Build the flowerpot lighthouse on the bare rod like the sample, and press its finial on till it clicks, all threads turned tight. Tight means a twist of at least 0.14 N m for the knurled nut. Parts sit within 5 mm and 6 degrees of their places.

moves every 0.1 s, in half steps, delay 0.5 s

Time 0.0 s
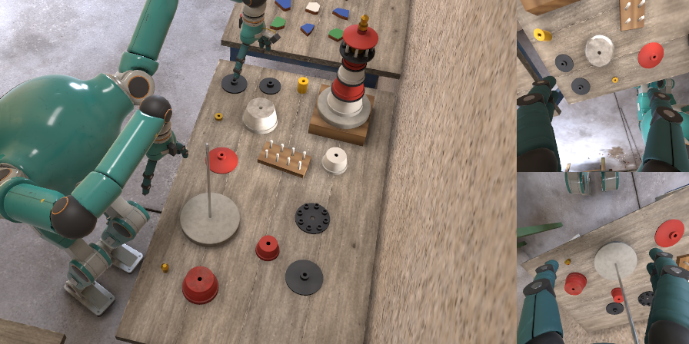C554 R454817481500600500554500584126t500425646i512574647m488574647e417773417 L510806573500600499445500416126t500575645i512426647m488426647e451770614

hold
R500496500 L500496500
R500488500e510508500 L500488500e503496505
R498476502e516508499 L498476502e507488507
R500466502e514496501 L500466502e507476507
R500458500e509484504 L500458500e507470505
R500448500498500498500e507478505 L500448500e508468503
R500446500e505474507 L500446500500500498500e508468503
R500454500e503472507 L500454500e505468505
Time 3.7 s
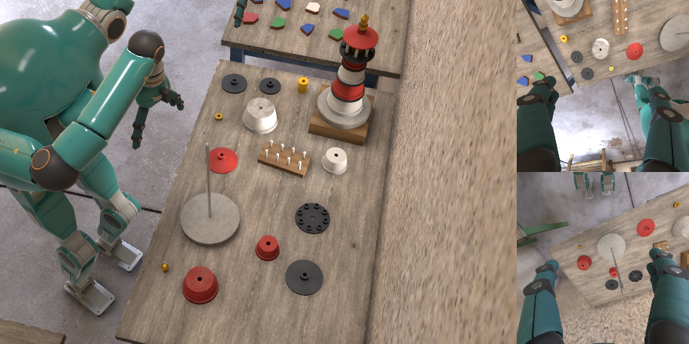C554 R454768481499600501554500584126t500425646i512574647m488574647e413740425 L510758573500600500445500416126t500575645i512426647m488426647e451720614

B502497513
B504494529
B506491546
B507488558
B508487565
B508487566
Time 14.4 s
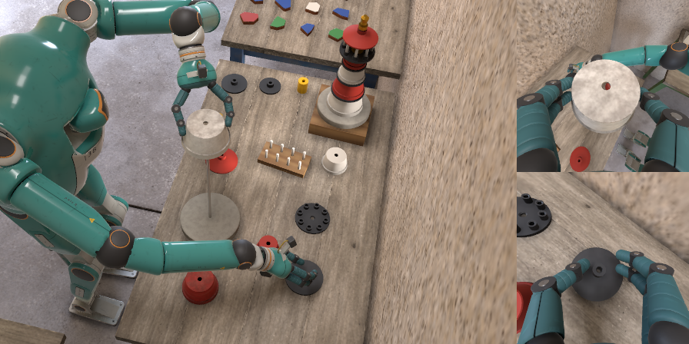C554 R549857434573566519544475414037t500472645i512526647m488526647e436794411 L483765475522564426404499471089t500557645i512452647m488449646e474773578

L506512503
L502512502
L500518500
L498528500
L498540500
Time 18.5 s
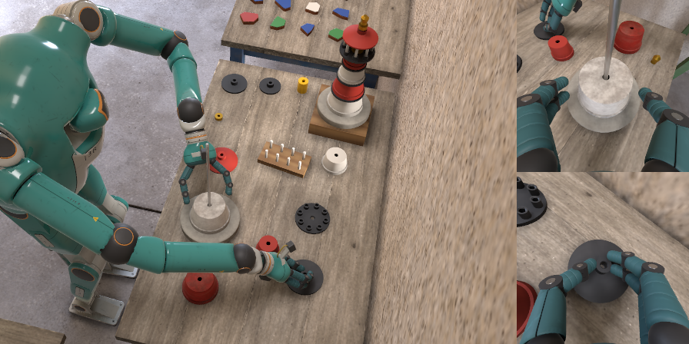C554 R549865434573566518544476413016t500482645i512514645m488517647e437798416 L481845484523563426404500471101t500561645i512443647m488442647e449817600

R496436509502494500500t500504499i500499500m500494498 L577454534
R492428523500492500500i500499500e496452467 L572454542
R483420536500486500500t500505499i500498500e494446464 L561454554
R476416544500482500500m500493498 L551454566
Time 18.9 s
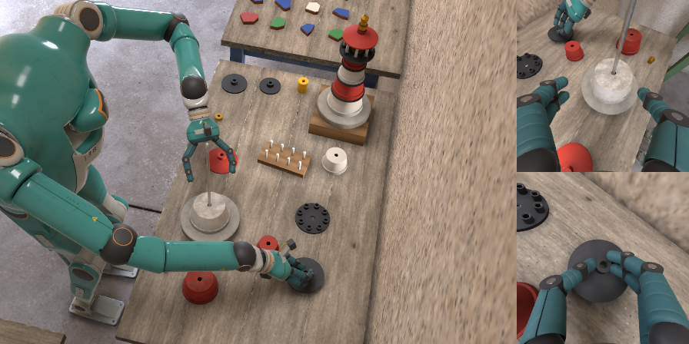C554 R549860434573566518544475414015t500483645i512513645m488517647e437795413 L487833494523563426404500471100t500560645i512443647m488442647e451806608

R471416548500480500500t500505498 L539456574
R469414549500480500500t500498501i500503501m500502501 L528456578
R465414547500480500500 L521460575
R471432537502484500500 L514472557
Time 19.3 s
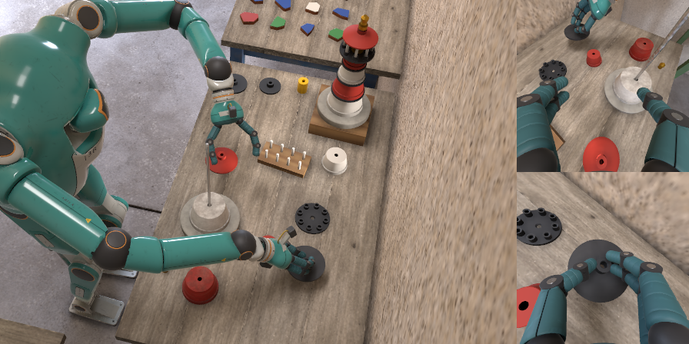C554 R547845439572566523549475417014t500483645i512512645m488517647e436785405 L503823503523563426404500471100t500559645i512443647m488442647e454796612

R487466518 L507486528
R497494504500496502500
L500500498
hold
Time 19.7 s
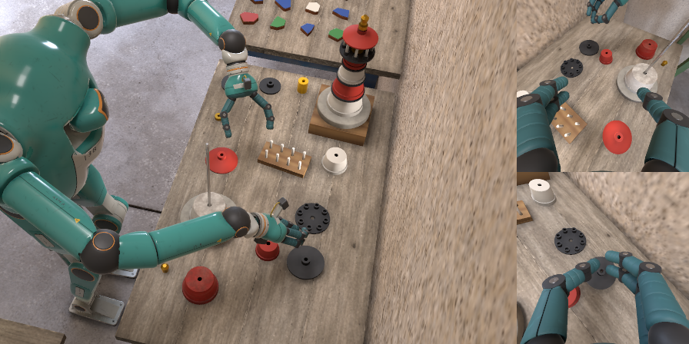C554 R540826449568566533561475425010t500486645i512513646m488513646e433776399 L510814520523563426404500471100t500559645i512443647m488442647e449788620

hold
R509522496500510500500t500494500i500507500m500506500 Lt500494500i500505500m500506500
R520548489500522500500t500488500i500512500m500512500 Lt500488500i500511500m500512500
R529562487500530500500 Li500511500m500512500
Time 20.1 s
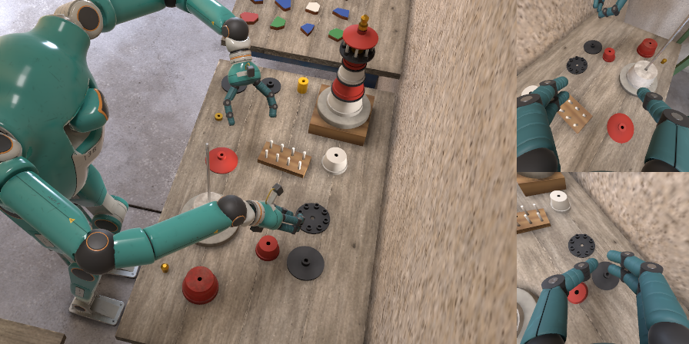C554 R538822451566566536564476427013t500484645i512514646m488515646e432774398 L511812523523563426404500471100t500559645i512443647m488442647e448787622

R533564484500536498500 Lt500492500i500511500m500512500
R533570486500538498500m500503500 Lt500495500i500511500m500512500
R531574485500538500500 Lt500496500i500512500m500512500
R526574489500538500500i500501500e520548559 Lt500494500i500512500m500512500
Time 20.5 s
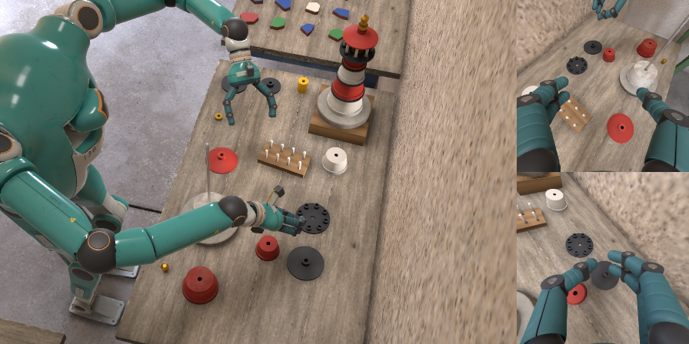C554 R540827450568567531559476423022t500480645i512519646m488519647e434776400 L511812523523564426404500471091t500554645i512447647m488447647e448787622

R520574491500538498500e517546562 Lt500493500i500512500m500512500
R511568496500532498500 Lt500491500i500505500m500505500
R504554499500524500500 Lt500488500i500505500m500505500
R502530498500514500500 Lt500488500i500504500m500503500
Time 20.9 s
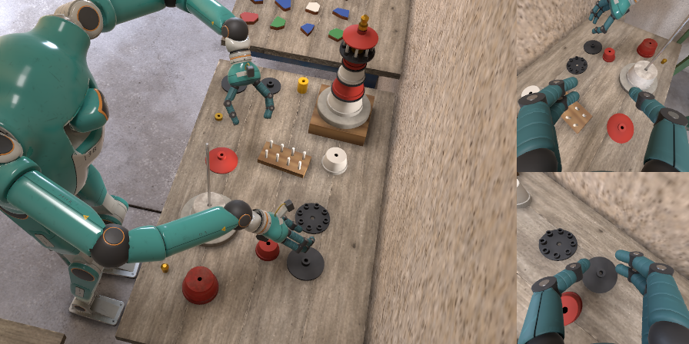C554 R547842447574566511536476410036t500473645i512526646m488526647e438786409 L511812523523564426404500471068t500546645i512460647m488461647e448787622

Lt500498499i500505499m500504499
R500500500 Lt500492498i500510498m500510498
Lt500498500i500502500m500502500
R500504500t500504500i500496500m500496500 Lt500489498i500506499m500506499
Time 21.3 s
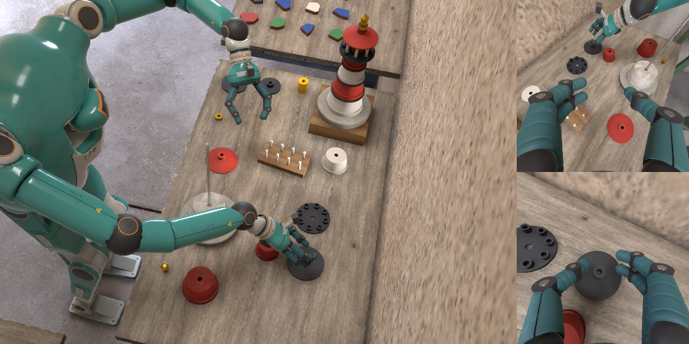C554 R550856445575566494514476404036t500472645i512526646m488526647e440795421 L511812523523564426404500471050t500536645i512469647m488470647e448786622

R500518500t500512500i500488500m500488500 Lt500501501i500498501m500497501
R500532502t500503500i500498500m500498500 Lt500501501i500497501m500497501
R500534502t500502500i500498500m500498500 Li500496501
R500526500t500502500i500498500m500498500 Li500497500
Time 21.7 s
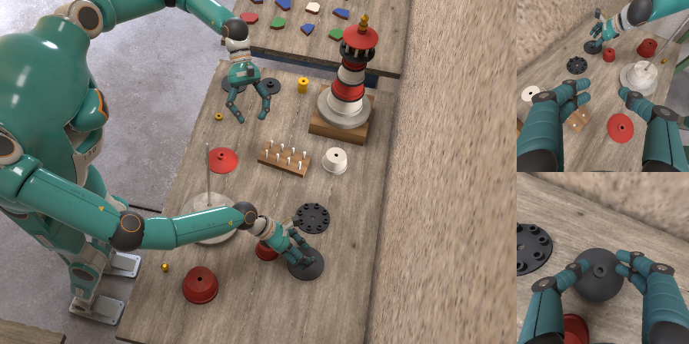C554 R550858445575566493511476404036t500472645i512526646m488526647e441796422 L511812523523563426404500471034t500528644i512477646m488477646e448786622

R500514500t500505499i500496499m500495499
Rt500503500i500497500m500497500 Lm500499500
hold
Rt500503499i500498499m500497499
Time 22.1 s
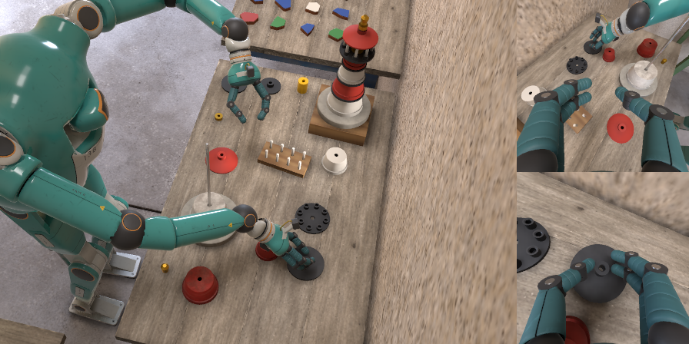C554 R550863445575566493512476404025t500478645i512521647m488521647e440799425 L511812523523564426404500471035t500527645i512475647m488475647e448787622

Rt500507497i500495498m500494498
hold
R500490498t500506498i500496499m500494498
R500478498
R500460500m500493498
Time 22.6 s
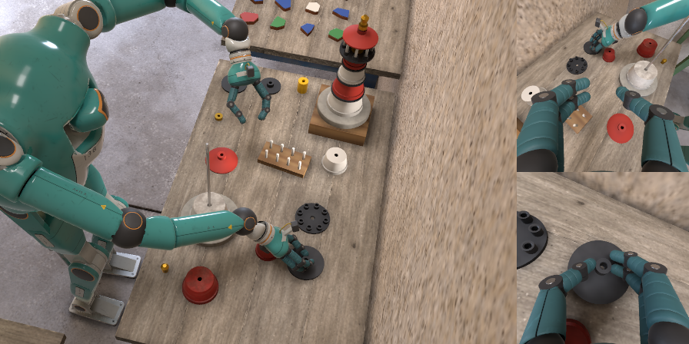C554 R550865445575566493511476404019t500482645i512518646m488518647e440800427 L511812523523563426404500471037t500528645i512474647m488474647e448787622

R499448504500498500500i500499500e503468472
R494434511500494500500t500506498i500499500e503460462
R486426522500488500500m500492498e498458455
R477418535500482500500i500499500
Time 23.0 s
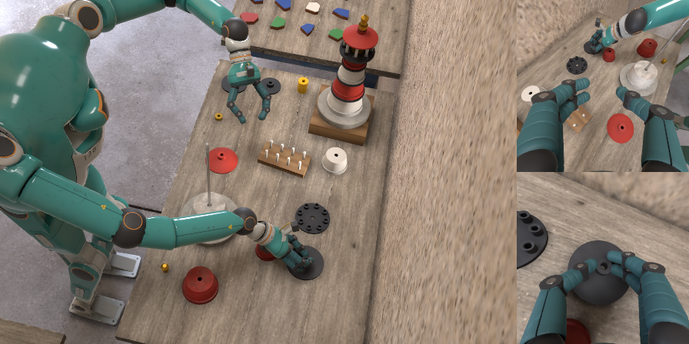C554 R550864445575566493511476404014t500484644i512513645m488518646e440799425 L511812523523563426404500471037t500528645i512473647m488474647e448787622

R470408541500476500500i500499500
R463408544500474502500
R462408544500474502500e489442459
R458408543500474500500e488440463
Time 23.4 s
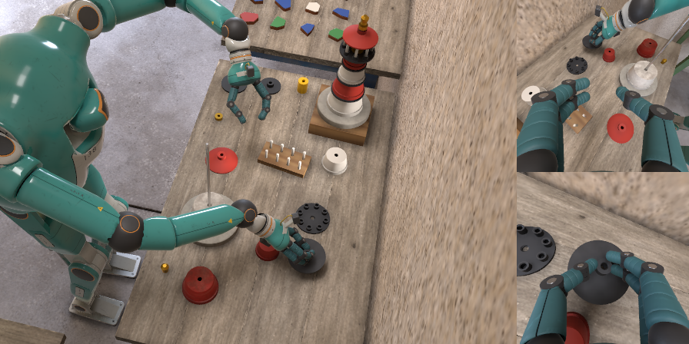C554 R549851447575566495515476404013t500484644i512512644m488518646e440791417 L511812523523563426404500471037t500528645i512473647m488474647e448787622

R456408541500474500500e486444465
R454410538500472500500e485446469
R451412536502472502500t500506498i500499500m500491497
R447408533502474502500
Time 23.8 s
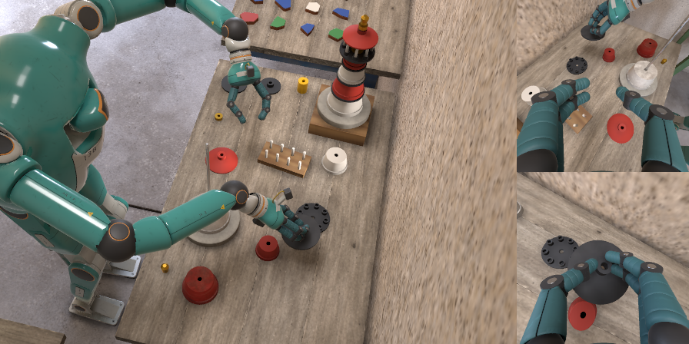C554 R542832456575566508531476408013t500485644i512511644m488518647e438780407 L511812523523563426404500471037t500528645i512473647m488474647e448787622

R446410531500474500500
R446412529500474500500
R442412526500474500500e477450480
R439414523500474500500e475450479
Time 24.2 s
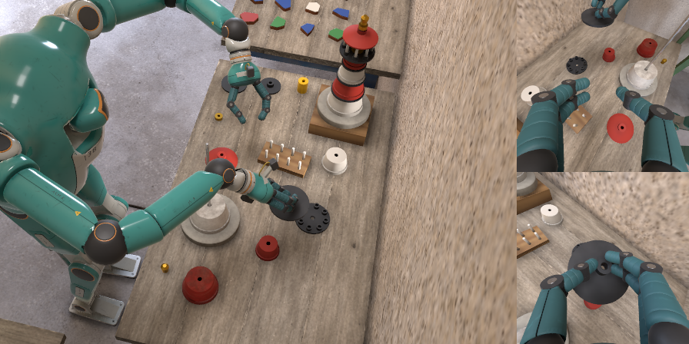C554 R532812465572566522549475416013t500485644i512511644m488518647e435768400 L511812523523563426404500471037t500528645i512473647m488474647e448787622

R435414521500474500500
R432418516500474502500
R429418511500474502500
R423426508500474502500
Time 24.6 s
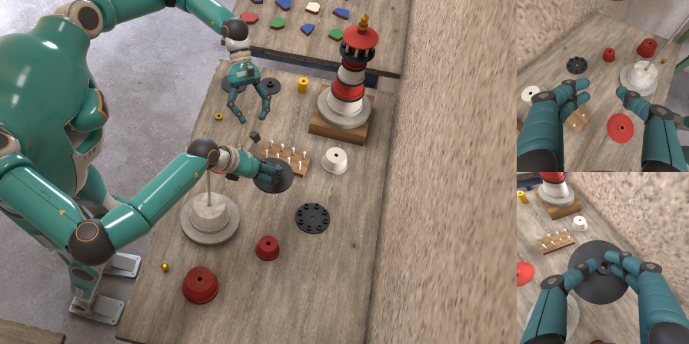C554 R520792472566566536564475427012t500485644i512510644m488518647e430758395 L511812523523563426404500471037t500528645i512473647m488474647e448787622

R418438503502474500500
R417470497502474500500
R423504490500476500500
R451532491500482502500e468514474
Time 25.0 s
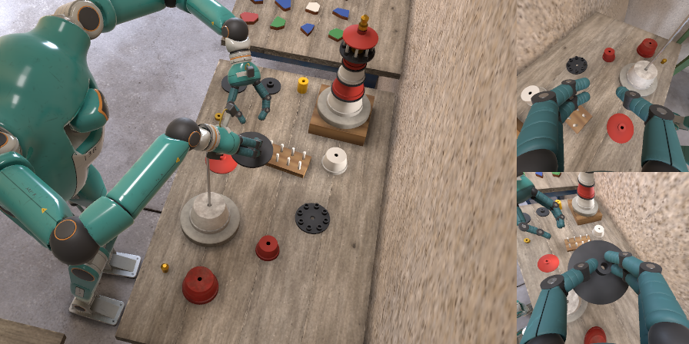C554 R505774476558566548577475441012t500485644i512510644m488518647e424750390 L511812523523563426404500471037t500528645i512473647m488474647e448787622

R478544496500490502500
R496532499
R500512500500498500500
R500500500m500490497
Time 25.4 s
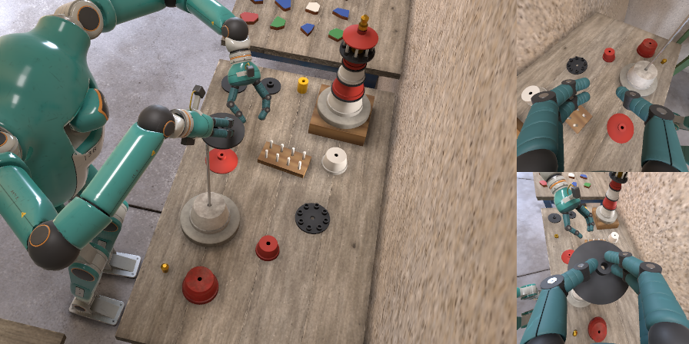C554 R487764476548566558587475457012t500485644i512510644m488518647e415748384 L511812523523563426404500471037t500528645i512473647m488474647e448787622

hold
hold
R502506498499500496500
R500512498497500491500
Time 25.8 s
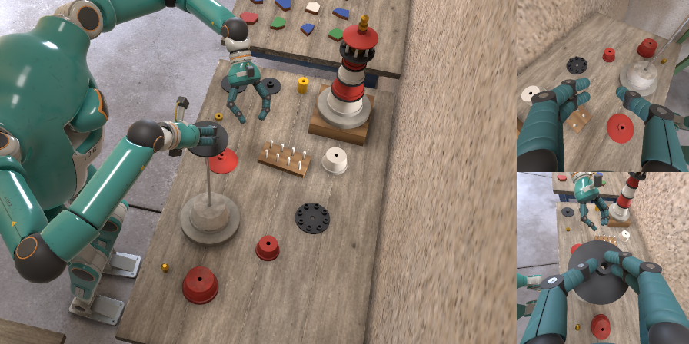C554 R482771475544566561589475463012t500485644i512510644m488518647e413751381 L511812523523563426404500471037t500528645i512473647m488474647e448787622

R498514498
R500514498498500498500
R500520500
R500530500
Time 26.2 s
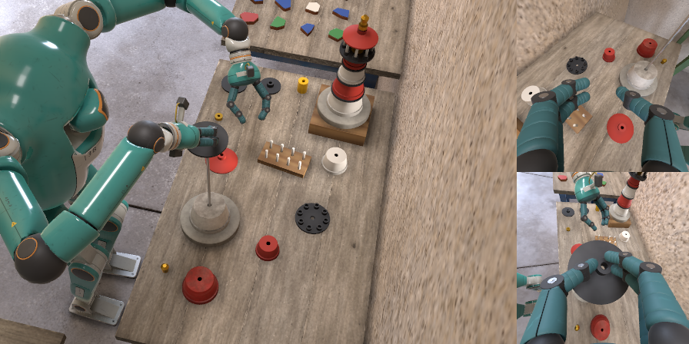C554 R482770475544566561590475463012t500485644i512510644m488518647e413751381 L511812523523563426404500471037t500528645i512473647m488474647e448787622

R500540500
R500552500
R500576500
R500594500e497536493
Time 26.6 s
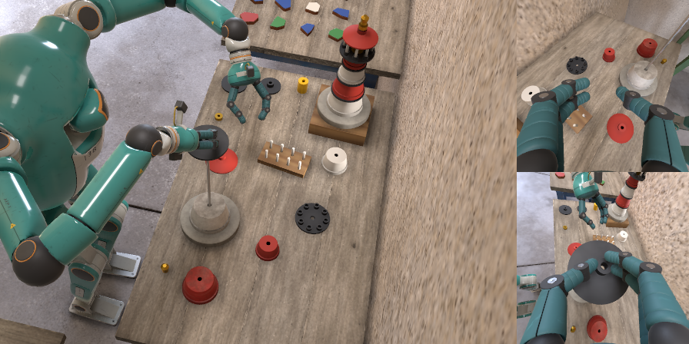C554 R482774475546565560589471464012t500485644i512510644m488518647e412753380 L511812523523563426404500471037t500528645i512473647m488474647e448787622

R500602500
R500602500
R500602500
R500602500
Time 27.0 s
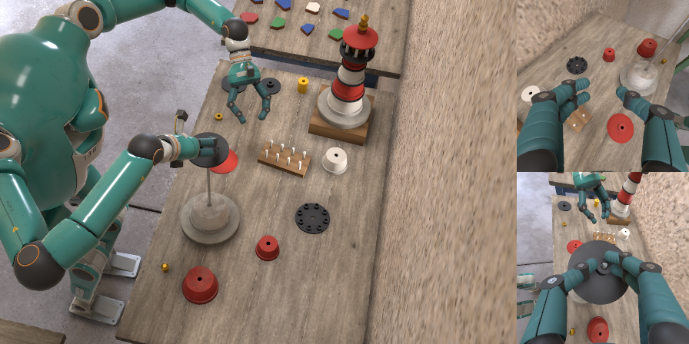C554 R482784475546565560589471464012t500485644i512510644m488518647e412758379 L511812523523563426404500471037t500528645i512473647m488474647e448787622

R500602500500502500500
R500602500e499554506
R500604500
R500596498
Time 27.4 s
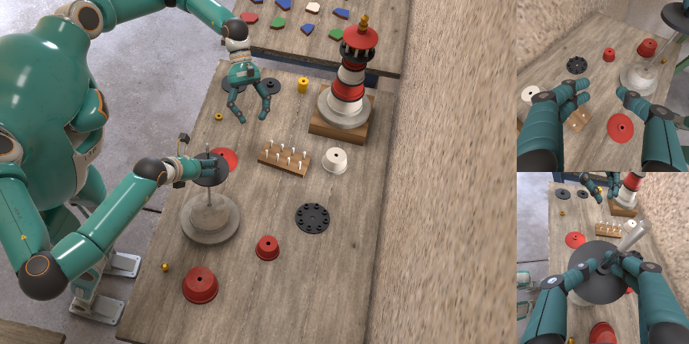C554 R482806475546565561589471464012t500485644i512510644m488518647e412769379 L511812523523563426404500471037t500528645i512473647m488474647e448787622

R498572500
R500536500
R500518500
R500508500
